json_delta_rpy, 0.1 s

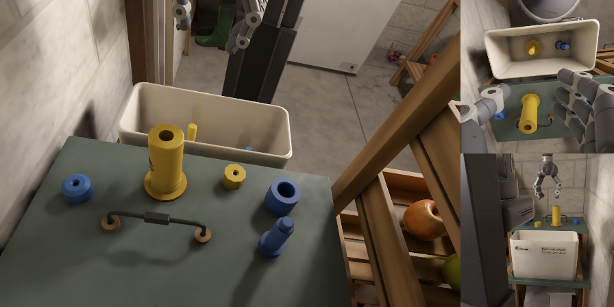R 522 -5 1141, -1 0 -100, -14 99 0, 69, tips 0 -54 176, 30 38 178, 0 38 178, -30 38 178. Camera 980 145 1392, -64 -9 -76, -34 92 17

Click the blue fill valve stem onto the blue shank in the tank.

{"arm": {"position": {"x": 15.5, "y": 17.4, "z": -5.6}, "rotation": {"roll": 0.2, "pitch": 0.0, "yaw": 0.7}, "grip": 0.36, "thumb": {"thumb_x": 0.0, "thumb_y": 4.0, "thumb_z": 0.0}, "index": {"index_x": 0.0, "index_y": -2.4, "index_z": 0.0}, "middle": {"middle_x": 0.0, "middle_y": -2.4, "middle_z": 0.0}, "ring": {"ring_x": 0.0, "ring_y": -2.4, "ring_z": 0.0}}}
